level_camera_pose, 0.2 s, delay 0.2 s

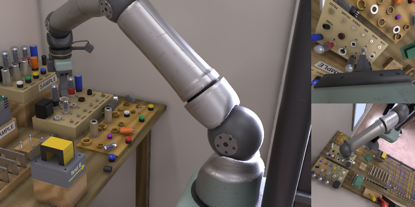R -277 542 1161, 0 100 0, 33 0 -95, 0. Camera 660, 1 44 90, 100 -3 0
R431636540500600500533500405000

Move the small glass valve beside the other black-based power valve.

R431637540500600500533500405001
